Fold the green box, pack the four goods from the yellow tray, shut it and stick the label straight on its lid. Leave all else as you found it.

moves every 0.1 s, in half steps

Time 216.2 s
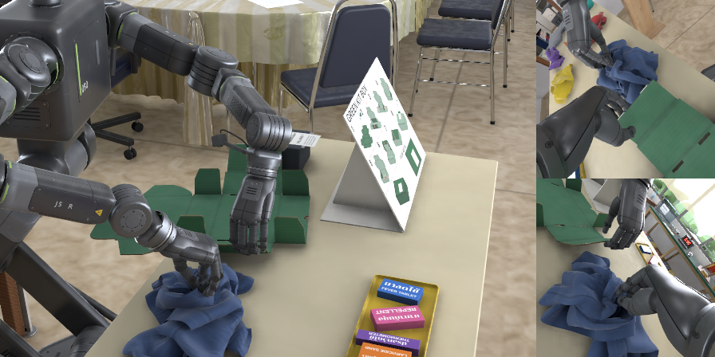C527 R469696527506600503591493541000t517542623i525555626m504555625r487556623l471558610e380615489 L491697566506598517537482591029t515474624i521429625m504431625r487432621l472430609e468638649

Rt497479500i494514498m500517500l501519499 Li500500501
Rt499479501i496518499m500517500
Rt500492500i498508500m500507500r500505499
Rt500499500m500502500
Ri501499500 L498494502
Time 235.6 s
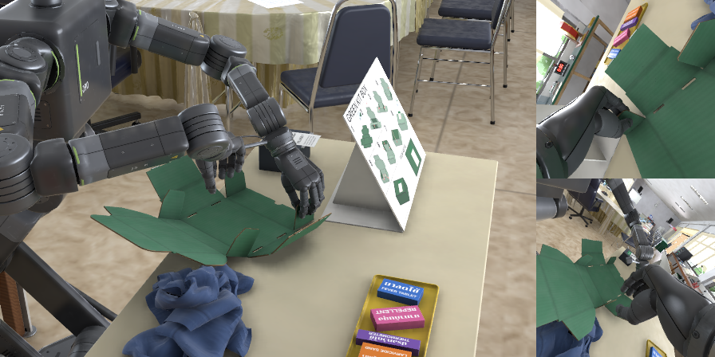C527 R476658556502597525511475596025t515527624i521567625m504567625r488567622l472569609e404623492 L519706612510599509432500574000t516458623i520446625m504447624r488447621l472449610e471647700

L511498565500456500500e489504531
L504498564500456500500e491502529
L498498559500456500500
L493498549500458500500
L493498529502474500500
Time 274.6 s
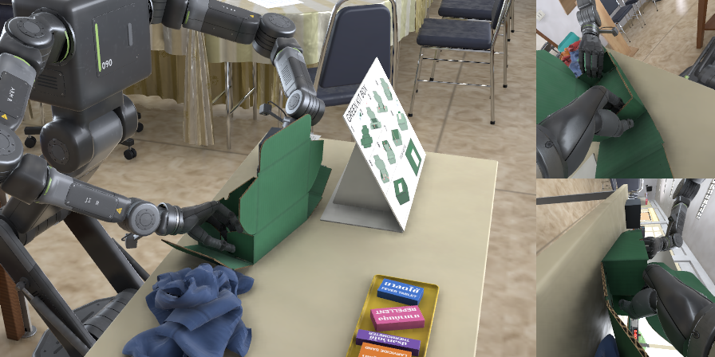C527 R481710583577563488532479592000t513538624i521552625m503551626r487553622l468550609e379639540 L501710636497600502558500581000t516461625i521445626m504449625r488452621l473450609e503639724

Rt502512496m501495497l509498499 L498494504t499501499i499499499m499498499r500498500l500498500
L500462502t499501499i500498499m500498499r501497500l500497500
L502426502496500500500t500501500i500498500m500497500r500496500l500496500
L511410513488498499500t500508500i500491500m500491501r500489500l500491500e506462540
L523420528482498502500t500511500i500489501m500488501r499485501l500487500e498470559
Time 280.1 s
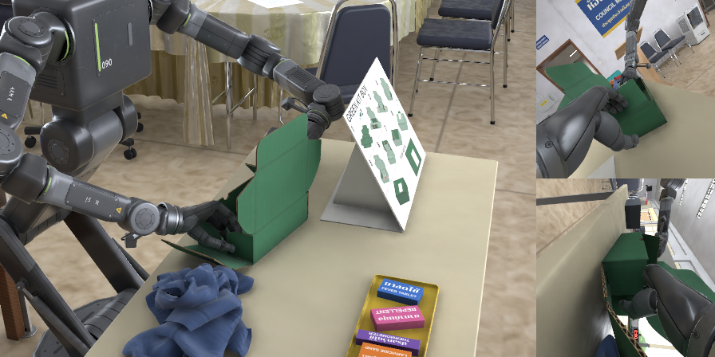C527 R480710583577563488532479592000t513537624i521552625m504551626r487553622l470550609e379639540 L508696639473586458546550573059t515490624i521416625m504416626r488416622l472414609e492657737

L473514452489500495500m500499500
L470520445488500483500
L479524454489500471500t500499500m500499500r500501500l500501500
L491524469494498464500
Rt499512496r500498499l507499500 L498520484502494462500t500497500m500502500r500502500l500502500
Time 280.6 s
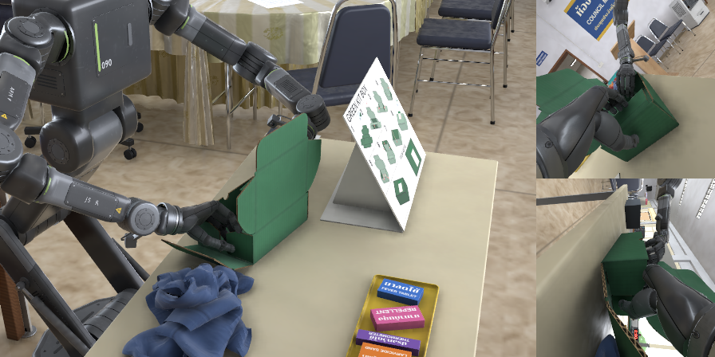C527 R480710583577563488532478592000t513537624i521552625m504551626r487553622l470550609e379639540 L503701627491586450556545569058t515490624i521416625m504416625r488416622l472414609e490661733

L503518492506492461500t501494500i500503500m500501500r500505500l500506500
L505518493506492463500t501492500i500505500m500501500e510482515
L505520493508490463500t500493500i500506500m500502500r500504500
Rl510498499 L506518495508488463500t500494500i500506500r500503500l500502500
L504518496508488463500i500505500m500503500r500503500l500502500
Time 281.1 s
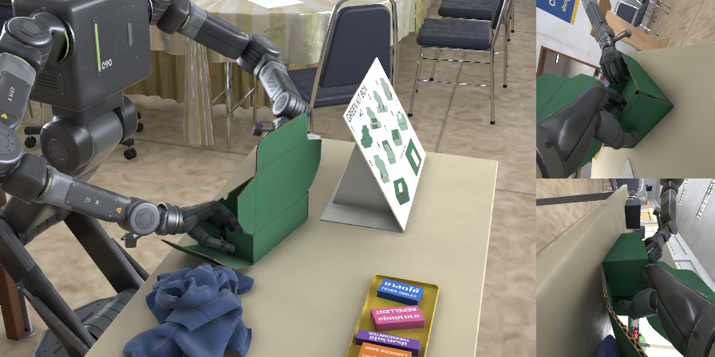C527 R480710583576563489532478592000t512537624i521552624m504551626r487553622l469550609e379639539 L505706626522587456561523576049t515484624i521419625m504419625r488422622l472420610e492657737

L504518496507488465500t500495500i500505500m500503500r500503500l500503500
L504514496503490472500t499495500i500505500m500503500r500503500l500503500
L506508495502492478500t500493499i500505500m500503500r500503500l500503500
L508506497500494484500t500491498i500506499m500504499r500504500l500503500
Rl508499499 L508506497499496486500t500490498i500507499m500504499l500503500
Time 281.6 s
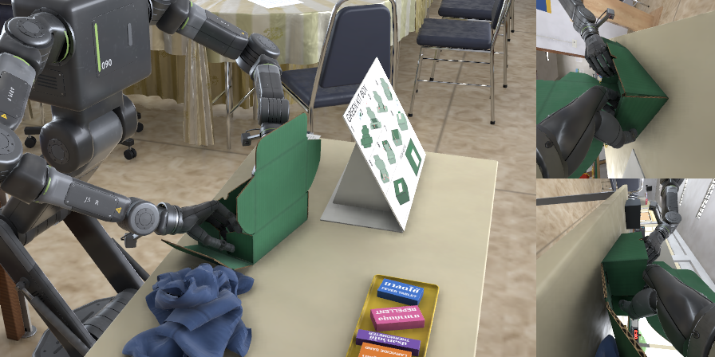C527 R480710583577563488532479592000t512537624i521552624m504551626r487553622l470550609e379639539 L507708626546580462557506582039t516479624i521425625m504424625r488428622l472425609e492657738

L508506501495500492500t499490498i500507499m500504500r500503500l500503500
L508502503494504499500t499490498i500507499m500503500
L509502505492508501500t500489498m500503500r500502500l500502500
L508500503492508501500t500489498i500507499m500503500r500502500l500502500
L508502503490508501500t500489498i500508499m500503500r500502500l500503500
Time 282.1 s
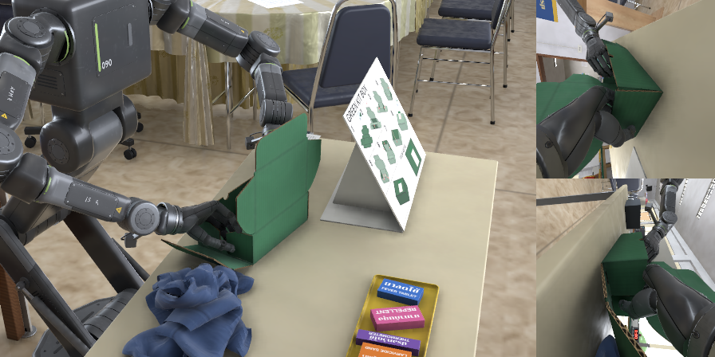C527 R480710583576563489532479592000t512537624i521552624m504551626r487553622l470550609e379639539 L508709627546577456560509579028t516473623i521429625m504429624r488431622l472429610e492656740

L508502503490506503500t500489498i500509499m500503500r500502500
L509502505492506503500t500488497i499509498m500504499r500503500l500503500
L508500503492506501500t500488497i499509498m500504499r500503500e501496506
L508500501t500488496i499510497m500504499r500503500l501503500e500496504
L506498501498502500500t500487497i500512497m500503500
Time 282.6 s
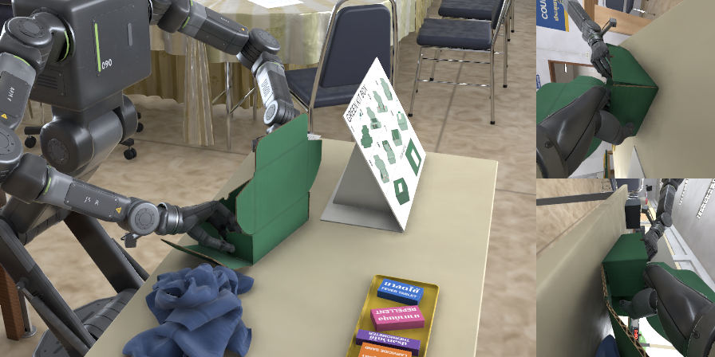C527 R480710583576563488532479592000t512537624i521552625m504551626r487552622l470550609e379639539 L510709628543574448564515575018t515466622i521432625m504434624r488435622l472433610e492655742

L504498500t501487496i500514496m500503499r500502500
Lt501486496i500515496m500504499l500502500
Lt501484495i499516496m500505499r500502500
Lt501483494i499517495
Lt501481493i499518494m500506498r500502500l500502500
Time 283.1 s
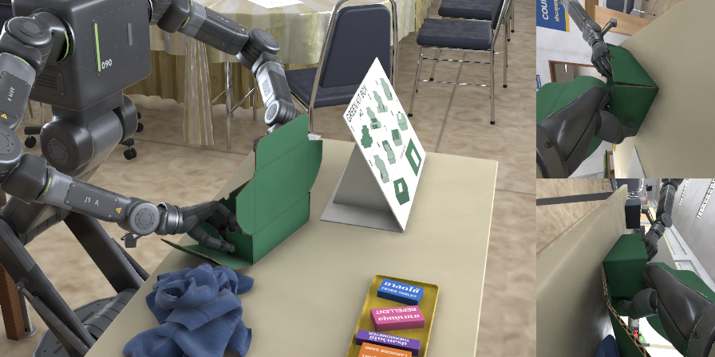C527 R480710583576563488532479592000t512537624i521552625m504551626r487552622l470550609e379639540 L510709628543574448564515575017t516466623i521433625m504435624r488437622l473436610e492655742

Lt501480493i499519494m500507498
Lt501479492i499520494
Lt501478492m500507498r500505498
Ll500501500
Lm501507497
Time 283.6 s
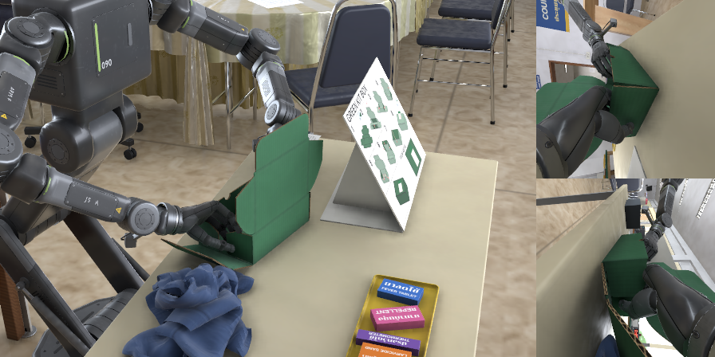C527 R480710583576563488532479592000t512537624i521552625m504551626r487552622l470550609e379639540 L510709628543574448564515575016t515466623i521434626m504436625r488439622l473438609e492655742

hold
hold
Rt501512496l507499499 Lt502474489i499521493m500508497
Lt503471486i499523491m500509496
Lt503470486
Lt502470487i499524491m500510496l500501500
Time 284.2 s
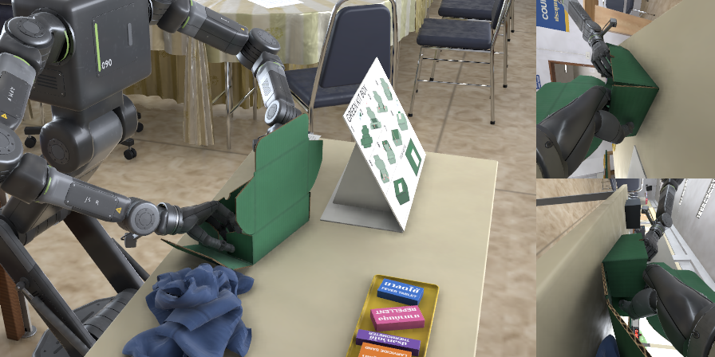C527 R480710583576564488532478592000t512537624i521552625m504551626r487552622l469549609e379639539 L510709628543574448564515575013t515465623i521436625m504437624r488440621l473438609e492655742

Lt501478491i499519493m500508497
Li499517495
Li499514495
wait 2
L500500498t501477491
Lt501479492
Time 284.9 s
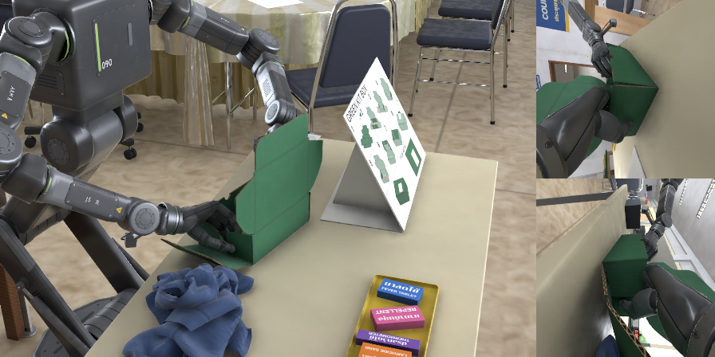C527 R480710583576564489532478592000t512537624i521552625m504551626r487552622l469549609e379638539 L510709628543574448564515575010t515464623i520439625m504440623r488441621l472439609e492655742

Lt501477491i500514495
Lt502473487i500516493m501507497r500503499
Lt503469485i500518492m501508497
Lt503468484i500519492r501504499
Rt504513496m500495498r501497499l503500501 Lt503470485m500508497r501504499l500504499
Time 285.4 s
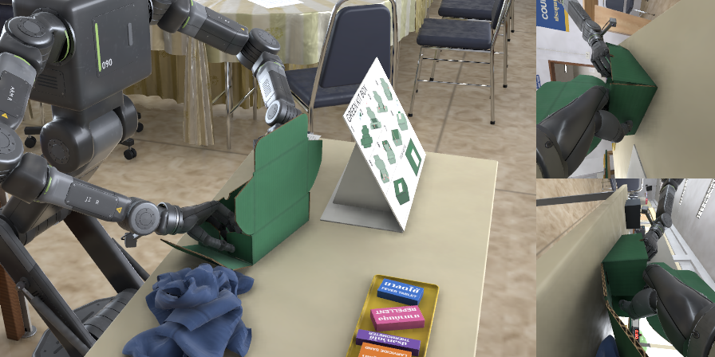C527 R480710583576564489532478592000t513537624i521552625m504551626r487552622l469549609e379638539 L511709628543574448564515575004t515461622i522443623m505442623r488441621l473439610e492655742

hold
Lr500504499
Rt503512496l506499499 Lt504469484l501503499
hold
Li498515494r500505498
Rt502511497i500496499r500498499 L498502496t502475489i498512496m500506498r500504499
Rt502509497m501496498 L500508496t501483493i498507497m500504498r500503499l500502500
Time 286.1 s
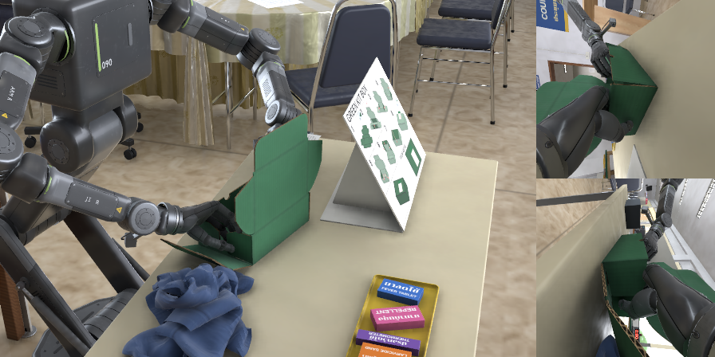C527 R480710583576564489532478592000t513537624i521552625m504551626r487552622l469549609e380638539 L511709628543574448564515575004t515462623i522444624m504443623r487442621l473440609e492655742

L500514496t500488496i498504498m500502499r501502499
Rt502508498i500497499l506499500 L502518496500502500500t500491497i499503499m500501499
Rr500499499 L502524496t501494499i500501500r500501500l501502499
L504526496500502502500t502495499i500501500m500501500
Rt501508498m500497498 L502526498t503495499i500500501m500500501r499500500
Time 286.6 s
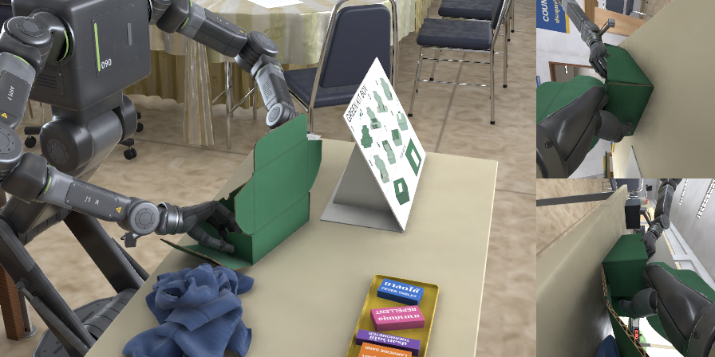C527 R480710583576564488532478592000t513537624i521552625m504551626r487552622l469550609e380638539 L511711628542574447565516574007t513465623i521443624m504442623r487442621l473441609e491657741

L504530498500502500500t503493498i500501500m500498502l500499500
Rt501507498r500499500 L504532498t503494498i500500499
Lr501500500
L504528500t503494499i500499500m500499500
hold
Rr501498499l507498499 Lt503495499
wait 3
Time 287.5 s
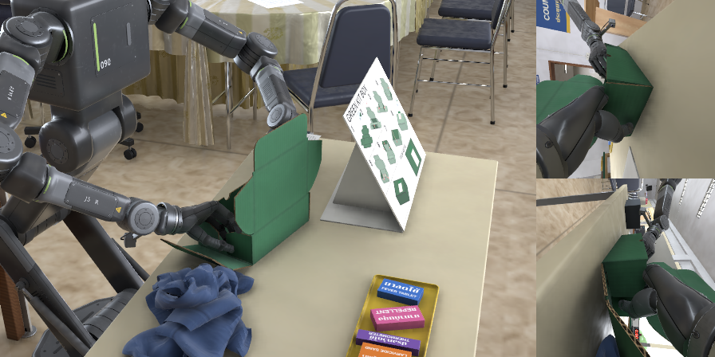C527 R480710583576564488532478592000t513537624i521552625m504551626r488552622l469549609e380638539 L510712628541575448565517574009t513466624i521442624m504440624r488442621l472440609e491657741

L504518500
Rr500499500l507499499 L504504500
L504498498504500500500
L504496498513498509500
L502496496520498516500t501495499e526470475
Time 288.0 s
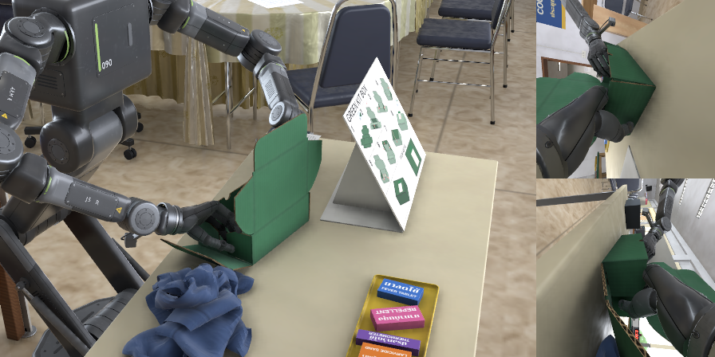C527 R480710583576564489532478592000t513537624i521552625m504551626r487552622l469550609e379638539 L511711628538580454564514576008t515464623i521442624m504440624r488442621l472440609e493655740

L500496496524496520500t501498499
L498494498526494521500t501497499
L498496498526494521500
R500514498494504505500 L500496498526496521500t501495499
R502512504491512513500 L500498498526496521500t501497499
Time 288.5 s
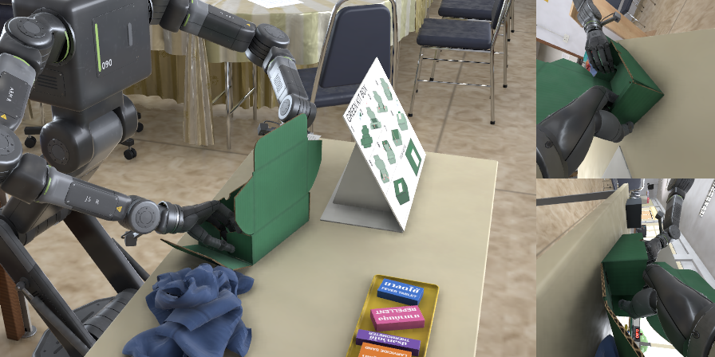C527 R480710583575565486534481592000t513537624i521552625m504551626r487552622l469549609e379639540 L510711628522594476558507581008t515464623i521442624m504440624r488442621l472440609e498648731

R503510508488520517500 L500498498520496518500t501497499
R501508506486522522500r500498499l508499500 Lt501496499i500501500
R500506504486524522500t500507498m500497499l507501499 Lt500498500
R503498506486524520500
R505496506486524520500t502507498m500498499l499501499
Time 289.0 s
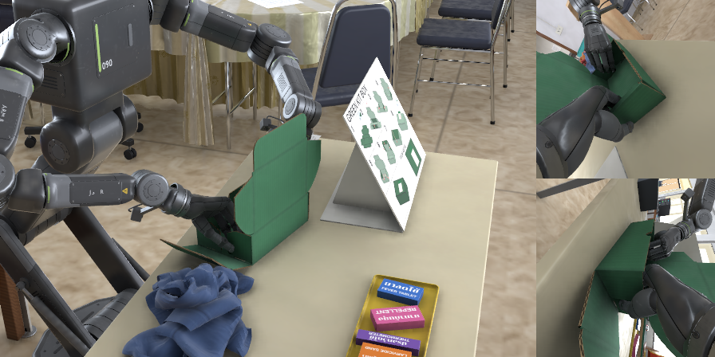C527 R481711584557574464553499585000t512537624i521552625m504551626r487551622l476551608e373656547 L510711628517597482557505582008t515464624i521441624m504440624r488442621l472440609e499647727

R505494506486522520500l497503501
R502492504489520515500t501504499i500498499m500499499l499502501
R498492500495512509500t499500500i500499500m500499500l502499500
R496494498t499499500i500501500m500501500r500501500l502499499
Rt500499500i500502500m500502500r500502500l501500499
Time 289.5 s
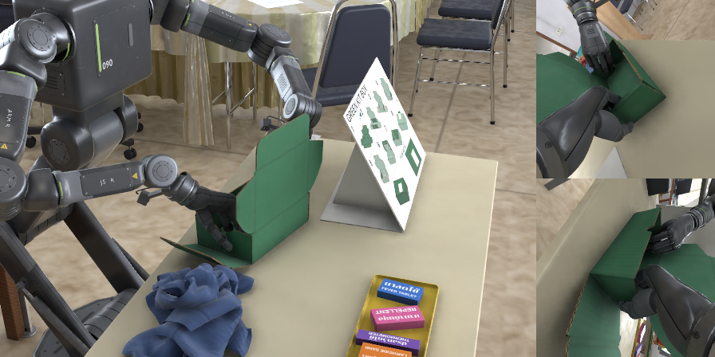C527 R480710583546576454562510578002t512535625i521553625m504552626r487551622l475551608e377661550 L510711628517597482557505582008t515464624i521441624m504440624r488442621l472440609e499647727

R498484498502498502500t500499500i500503500m500503500r500503500l501502500
R496460496504498504500t500498500i500504500m500503500r500503500l500503500
R494444497511498509500t501493500i500509500m500510500r500511500l500508501
R494448497520496516500t502492500i500510500m500512500r500512500l498512501
R496456496526494521500t502495500m500509500l499509501
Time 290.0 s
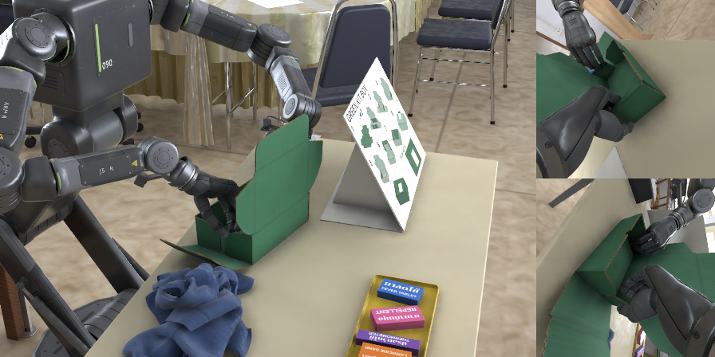C527 R479701583542582462560507580017t513530625i521562625m504562625r487562621l475560609e378654546 L510711628517597482557505582008t515464624i521441625m504440624r488442621l472440609e499647727

R496462496529494525500t502498500r500505500l498507500
R496462498531494525500l498505500
R496464500530494523500
R496470500526496519500
R498482502
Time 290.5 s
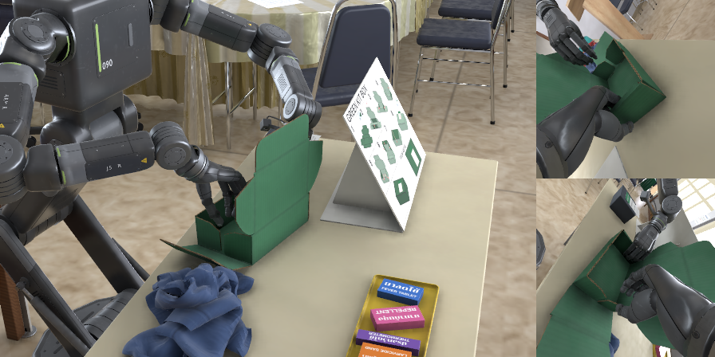C527 R478692583524596488555497584023t515528625i521565625m504566626r487567621l472568609e382646543 L510711628517597482557505582008t515464624i521441625m504440624r488442621l472440609e499647727

hold
hold
R498498502500500500500
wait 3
L498498502
hold
Lr499500500
L498498502t501498499
hold
hold
R491496507502500498500e494492497 L498498522t501496499i500502499m500501500r501501500
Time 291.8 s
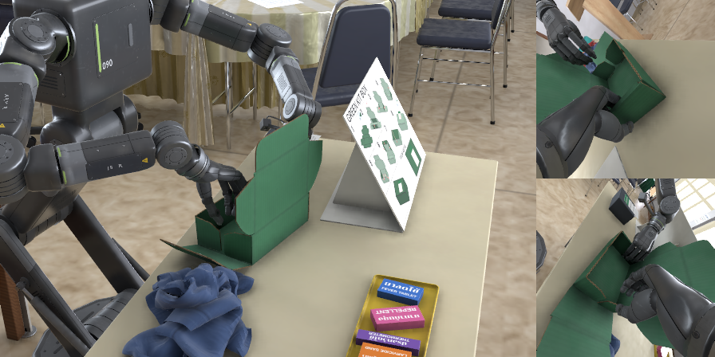C527 R478692583523597489555497584023t515527625i521565625m504566626r487567621l472568609e383646543 L510711628517597482557505582008t515464623i521441625m504440624r487441621l472440609e499647727

R481492512506498497500 L500498540t501492498i500505499m500502500
R475490513506498497500 L501498550500502500500t501488496i500507498m500503499r501502499
R475490513506498497500 L501498548t500496499i500504499m500501500r500501500
R477492508508500497500 L501498548t500494498i500506498
R477492508508500497500 L501498548t500492498i499507498m500501500
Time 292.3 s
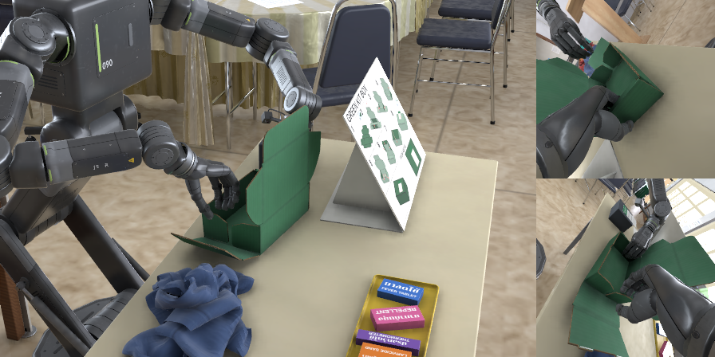C527 R472690586526596495554490584023t515527625i521565625m504566626r487567621l472568609e377644541 L510711641517597482557505582006t515462623i521441625m504441625r488442621l472440609e498646738

R475492507508498495500 L501498548t500491497m500502499r500501500
R475494507508498495500 L501498546502502500500t500489496i499508497r500502499e493486535
R474494501510498497500 L501498548t500492497
R474494499510498497500 L502498544500502500500t500490497i500510497m500503499
R474494497508498497500 L501500528i500509497r500500501
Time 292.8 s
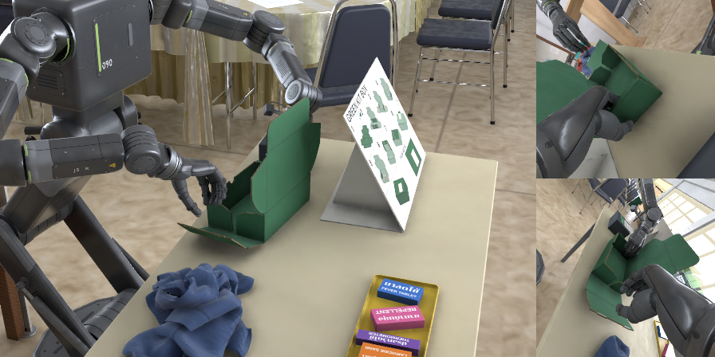C527 R465689586529596503552482584023t515527625i521565625m504566626r487567621l472568609e369641541 L511711652517597482558505581005t515462623i521442625m504442624r488444621l472440609e495644748

R473496495508498495500 L499498510
R475496490510498495500 Lt500489496r500501500
R477496488510498497500 Lt500487495i500510496r500503499
R479498488508498497500 Lt501485494i500511496
R478498486508498497500 Lt500490496i500509497m500501499r500502499
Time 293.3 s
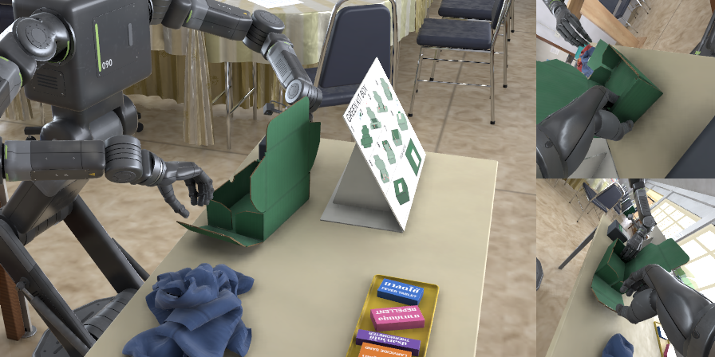C527 R460688584533594510550474583023t515527625i521565625m504566626r487567621l472568609e361638541 L511711653517597482558505581004t515462623i521442625m504442624r487444621l472440609e495644749

R478498484508500497500 Lt500490497
R480498480508500497500
R482500482508498497500 Lr500501500
R484500482506498497500
R491500489504498498500
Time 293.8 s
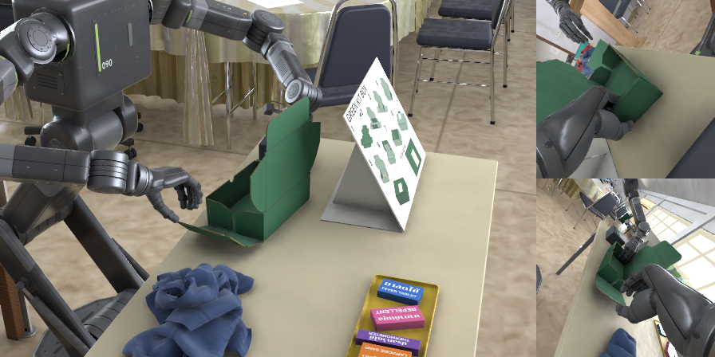C527 R455688579535592517548467581023t515527625i521565625m504566626r487567621l472568609e355635541 L511711653517597482558505581005t515462624i521442625m504442624r487444622l472440609e495644749

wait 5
R500498500
hold
hold
R500500500
Lt499490496m500501500
L500498502500502500500
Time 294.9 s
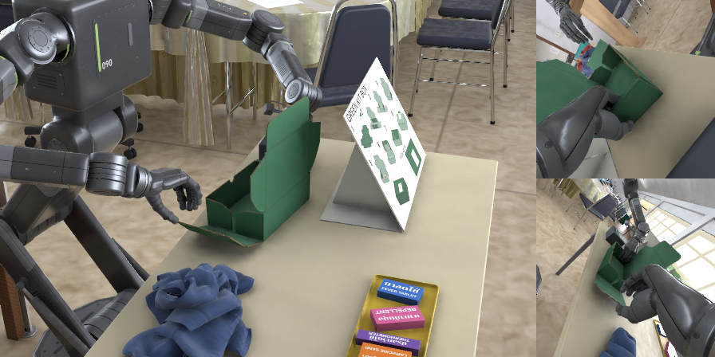C527 R455688579536592517547467581023t515527625i521565625m504566626r487567621l472568609e354635541 L511711653517597482558505581005t515462624i521442625m504442624r487444622l472440609e495644749

L500498502500510500500
L500498502500516500500
L500498500500514500500t499489496i499510496
L500500502500506500500t499487495i499511495r500502499
L496498500502498502500t498489496i499510496
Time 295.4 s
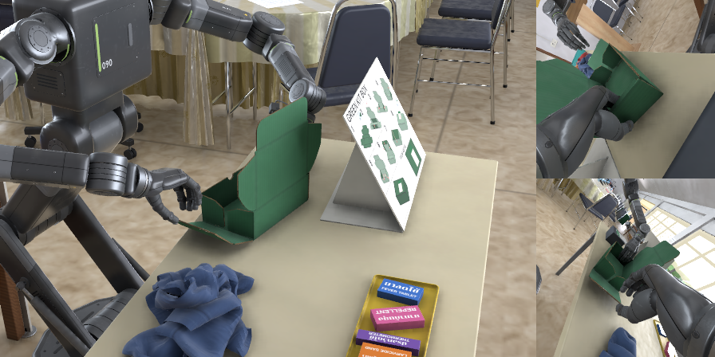C527 R455688579535592517548467581023t515527625i521565625m504566626r487567621l472568609e354635541 L511711653515597481565505576005t515462623i521442625m504442624r487444622l472440609e495644747

L494498501504494502500t499493498i499507498m500500501r500502499
L492498499506492501500t500497499i500502499m500500501r500501500
L492498499506492501500t501500500i500499500m500499500r500499500l500499500
L492498497506492501500t501501500i501498500r500498500l500498500
L494498497506492501500t500499500i501500500m500500499r501500500l500499500
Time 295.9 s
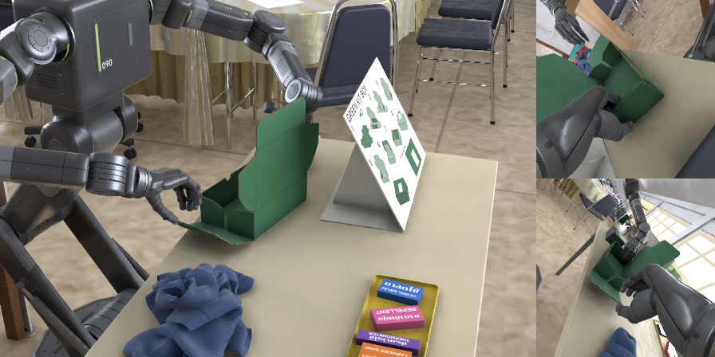C527 R455688579535592517548467581023t515527625i521565625m504566626r487567621l472568609e354635541 L509711652515598487560501580008t515464624i521441625m504441625r487443622l472439609e496643746

L492500499506492503500t500500499i501500500m500499500r500499500
L492500499506492503500t500501500i500498500m500497500r500498500l500498500
L492500499506494501500t500509500i499492500m500491500r500488500l500491500
L494498497506496501500t500505500i499497500m500497500r500493500l500496500
L495500494506498501500t500509500i500493500m500494500r500491500l500493500
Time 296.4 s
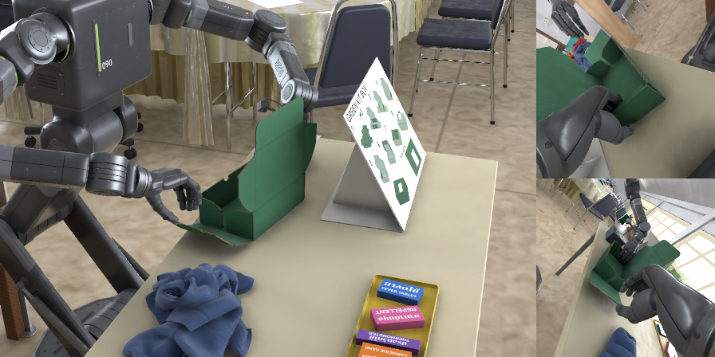C527 R455688579535592517548467581023t515527625i521565625m504566626r487567621l472568609e354635541 L507711652514599494555498583020t515470624i521435625m504435625r487434622l472432609e497642745

L495502494506500501500t500504500i500497500m500497500r500497500l500498500
L495502494506500501500t500508501i500492501m500492501r500493500l500492500
R498500500 L497500494506498503500t500503501i500497501m500497501r500498500l500497500
R491510487504500504500 L497500494506500503500t500507500i500493500m500493500r500493500l500493500
R481522476511498509500 L498502496506500501500t500501500i500499500m500499500r500499500l500499500
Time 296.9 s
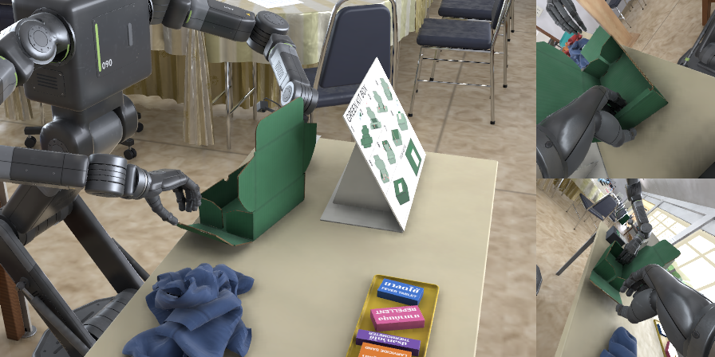C527 R455688578535592517547466581023t515527625i521565625m504566626r487567621l472568609e354635541 L506712650512599499555494584033t515478625i521429626m504429625r487428622l472426609e498642741

R481536476513496511500 L495502494506500501500t500506500i500494500m500494500r500494500l500494500
R488540485511496507500 L495502494506500501500t500507500i500493500m500493500r500493500l500494500
R495528494 L498508496
R498508500500500502500 L500514502i500494500l500497500e501502494
R500500502 L500514504e502500496
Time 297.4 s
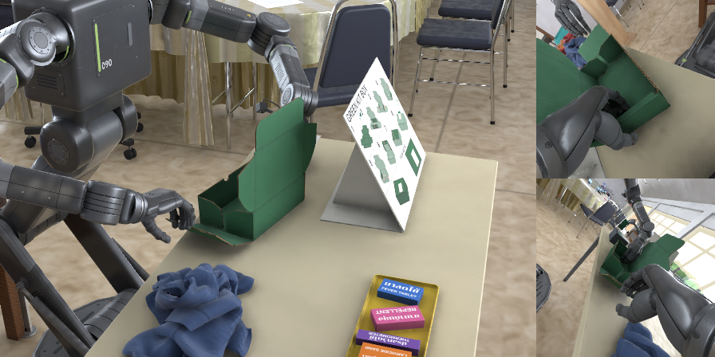C527 R451697574529592526548463579023t515527625i521565625m504566626r487567621l472568609e355639542 L506713649510599503555492583049t515486624i521425625m504420625r487419622l472418609e499642738

L500514504502500500500i500492501
Li500491501
R502498500
Li500490501
Li500489501
R502498500 Li500488501
R504498500 Li500487501
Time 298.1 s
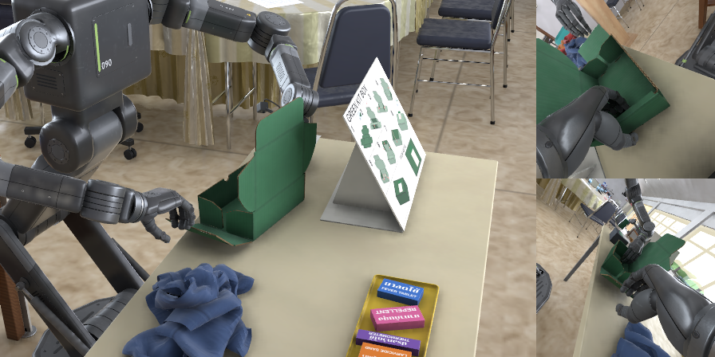C527 R451696574529592525548463579023t515527625i521565625m504566626r487567621l472568609e355639542 L506713649510599503555492583050t515487624i521424625m504420625r487419622l472417609e499642738

Li500486501
hold
Li500485500
Li500485500
R502516498504498502500t500501500i500499500m500499500r500499500l500499500 Li500484500
R503550494510496501500e519532506
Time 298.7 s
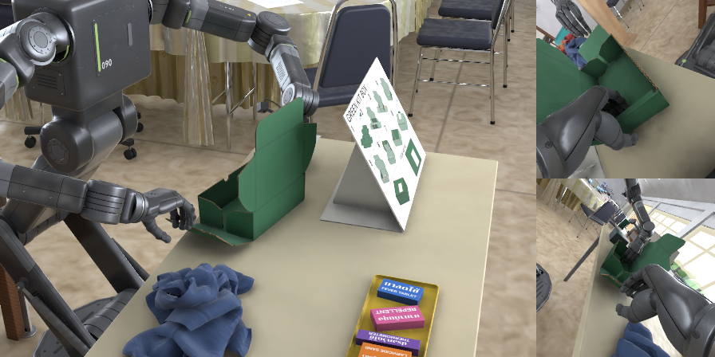C527 R451697574529592526548462579023t515528625i521565625m504566626r487566621l472568609e356640542 L506713649510599503555492583050t515487624i521422625m504420625r487419622l472417609e499642738

R508568499518496502500t500503500i499500500r500497500l500497500 Li500484500
R515562511524494504500t501508498i500497499m500498499 Li500483500
R521536524521494504500t500501500i500499500m500499500r500499500l500499500
R523500532512498501500l500501500 Li501484500
R524476534t500495501i500503501m500502501r500503500l500503500 Li501487500
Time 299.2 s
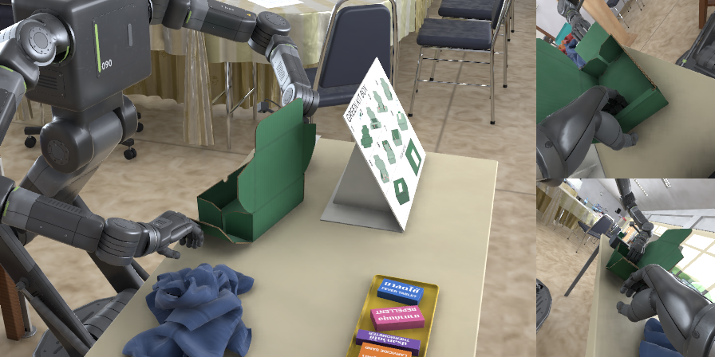C527 R454709577526587542546451574016t515532624i521563625m504564625r487564621l472566609e364652546 L506713649510599502555493583053t515487624i520416625m504420625r487419622l472417609e499642738

R522468536502500498500m500502500 Li501490500
R522470538t500495500i500505500m500506500r500505500l500505500 Li501493500
R524474540502500500500t500496500m500506500 Li501495501
R524478540502500500500t500496500i500503500m500506500r500503500 Li501496501
R526478542t500495500i500505500m500507499r500504500l500504500 Li501497501
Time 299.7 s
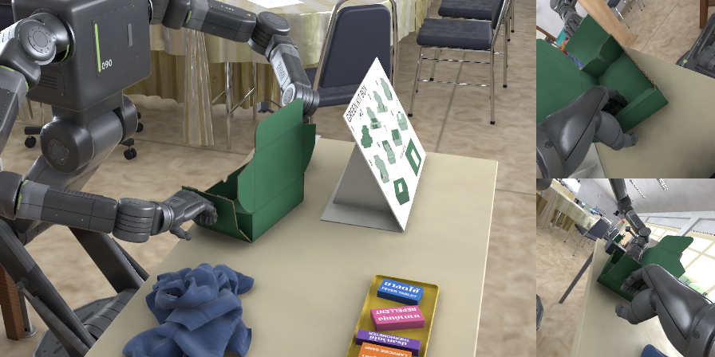C527 R461702588526586544545449573030t515525625i521569625m504570626r487570621l472572609e367653546 L506712649510600502555493583055t515487624i521414626m504420625r487419622l472417609e499642738

R526478542r500504500e522500498 Li501498500
R526478542t500492500i500508500m500510500r500507500l500507500 Li501498500
R526482542498500500500t500496500i500503500m500507500r500504500l500504500 Li501499500
R527486546t500492500i500507500m500511500r500507500l500507500 Li501500500
R522492536t500492500i500508500m501512500r500508500l500508500 Li501501500
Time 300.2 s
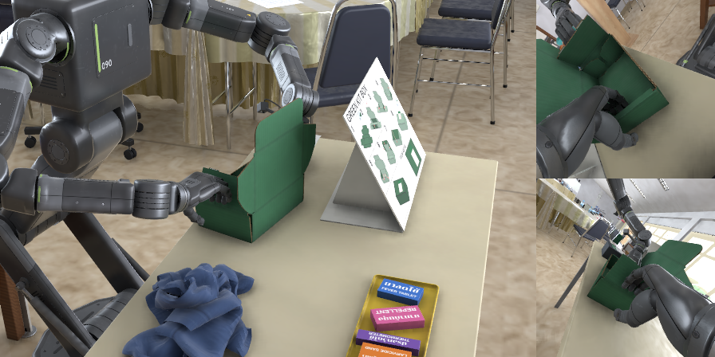C527 R468697599526586543545449574046t515517625i521577625m504580624r487577622l472579610e373654546 L506712648509600502555493583054t515487624i521415626m504420625r487419622l472417609e499642738

R512496519m501511500 Li501502500
Ri500507500 Li501502500
Rm500504501 Li501503500
Ri500505500m499502501 Li501503500
R510504515498500498500t500499500i500505500r500501500l501501500 Li501504500
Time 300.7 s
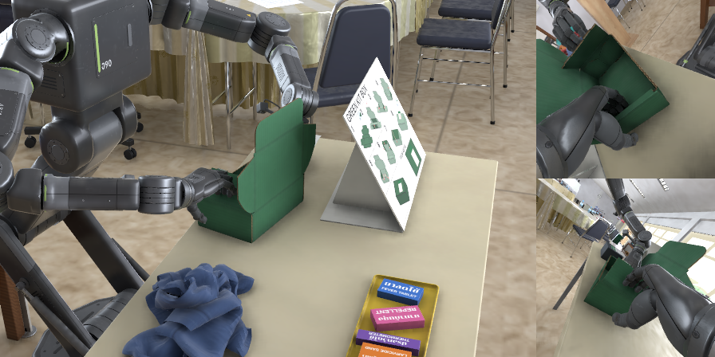C527 R469696601527586543545449573061t515510625i521584625m505588625r487584622l472586609e374655546 L506713648510600502555493583054t515487624i521416625m504420625r487419622l472417609e499642738

R526510534499500490500m499501501
R535516545494500482500t501500500i500501500 Li501505501
R534524539482500480500t500505500i500497500m500498500l500499500
R525524526472502481500t501514499i500491500m500495500r500499500l500498500e516498500 Li501505501
R517520512466506483500t501524496i499485499m500492499 Li501506500
